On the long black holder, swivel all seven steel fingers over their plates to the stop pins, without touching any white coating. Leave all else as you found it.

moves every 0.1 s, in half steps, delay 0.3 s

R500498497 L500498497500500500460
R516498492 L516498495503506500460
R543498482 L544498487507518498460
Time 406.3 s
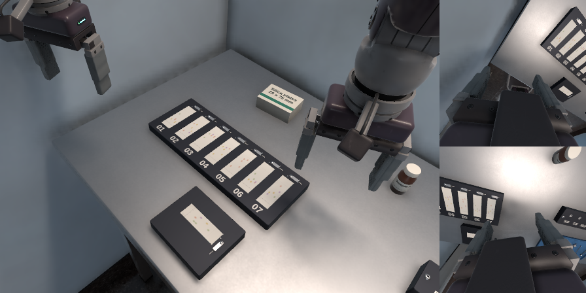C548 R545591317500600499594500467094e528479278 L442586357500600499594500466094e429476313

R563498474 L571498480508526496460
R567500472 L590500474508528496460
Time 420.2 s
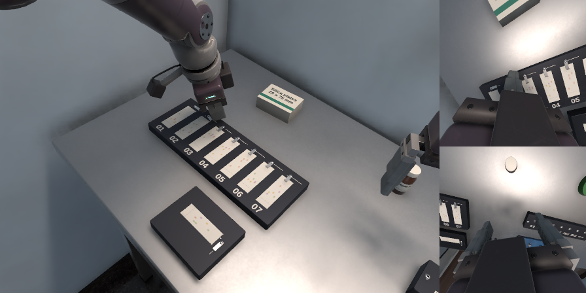C548 R573591306499600499594500467094e544482270 L502614368523596517521512403000e456516313

L484498505
hold
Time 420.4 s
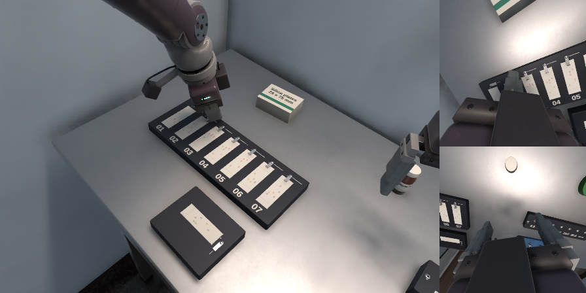C548 R573591307499600499594500467094e544482270 L500614367523596517521512403000e456514313

L494498501
hold
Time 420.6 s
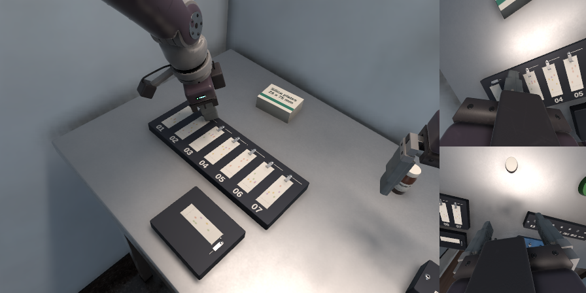C548 R573591307499600499594500467094e544482270 L498614368523596517521512403000e455514314

hold
hold
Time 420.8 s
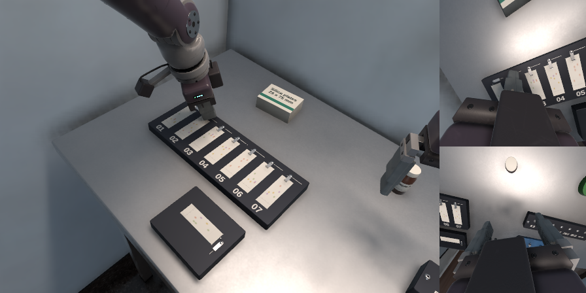C548 R573591306499600499594500467094e544482270 L498614368523596517521512403000e455514314

L499494502
L502490507
L498490523502500497500
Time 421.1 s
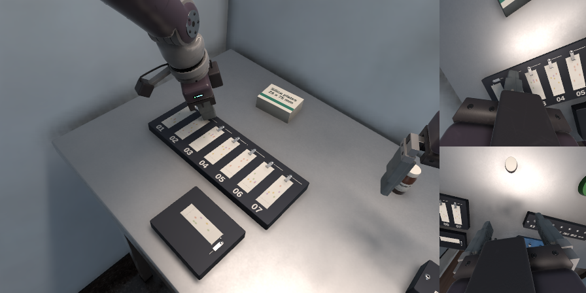C548 R573591306499600499594500467094e544482270 L498614368523596517521512403000e455514314

L493496537504500495500
L491502536504500495500
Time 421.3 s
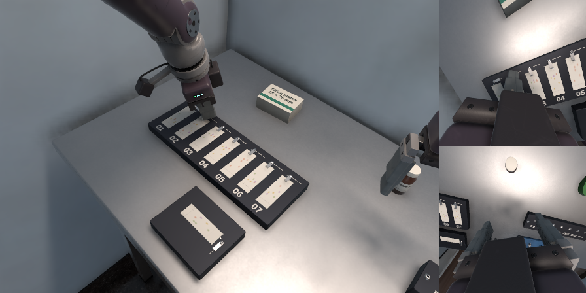C548 R573591307499600499594500467094e544482270 L498613369523596517521512403000e455514314

L490504527
L487504508
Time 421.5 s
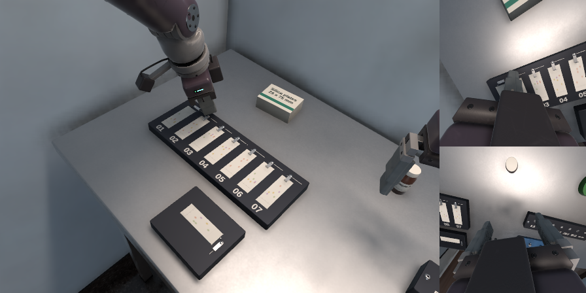C548 R573591307500600499594500467094e544482270 L498613373524595518521513403000e453517315

L483500493
L481496489501498498500
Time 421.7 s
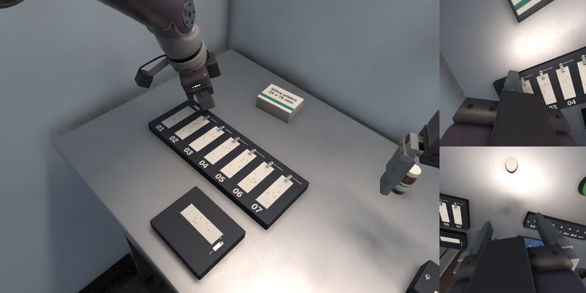C548 R573591307500600499594500467094e544482270 L497614376525595518521513403000e452520316

L479496492
L479496495
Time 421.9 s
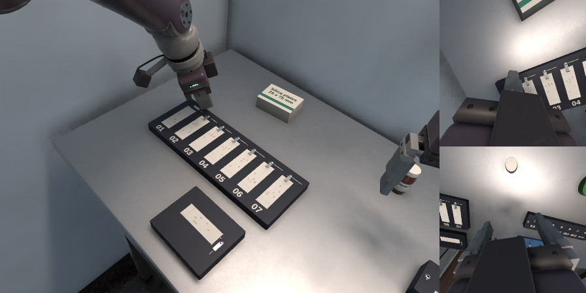C548 R573591307499600499594500467094e544482270 L496614376525595519521513403000e451519316

L480498497
L480498503
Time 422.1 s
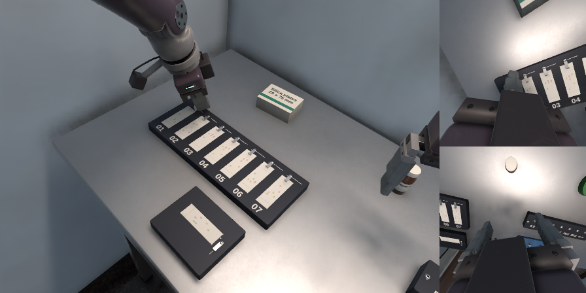C548 R573591306499600499594500467094e544482270 L494614375526595519522514403000e451516316

L482498504
hold
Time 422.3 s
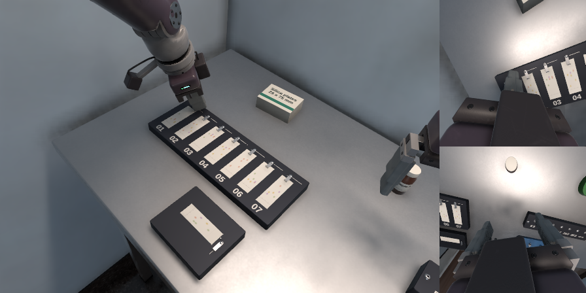C548 R573591307499600499594500467094e544482270 L492614375526595519522514403000e450515317

L494498501
hold
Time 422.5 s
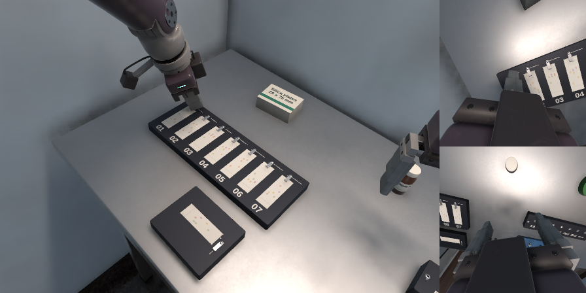C548 R573591307499600499594500467094e544482270 L490614376526595519522513403000e449515317

hold
hold
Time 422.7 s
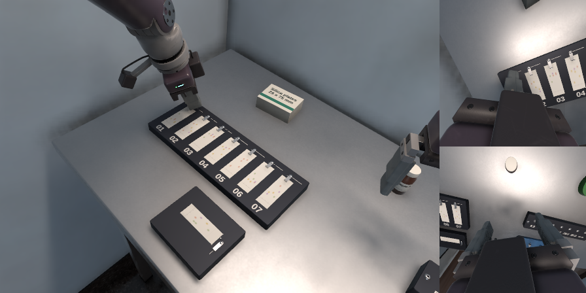C548 R573591306499600499594500467094e544482270 L490614376526595519522513403000e449515317

L498488499
L500476500
L500460497
L494446495500502500540
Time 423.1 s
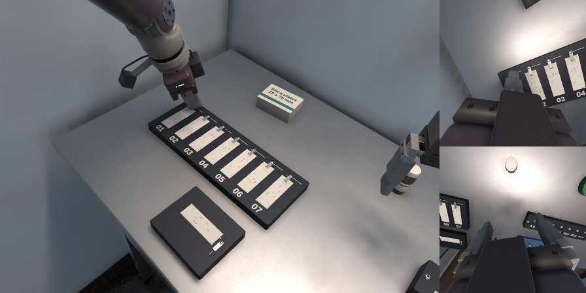C548 R573591306499600499594500467094e544482270 L490614376526595519522513403000e449514317

L481430491500502500540
L468424486500500500540
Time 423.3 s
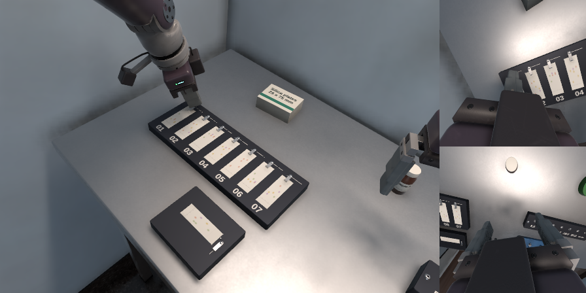C548 R573591307499600499594500467094e544482270 L490611376526595519522513403000e449511317

L453428480500500500540
L443438476499500502540
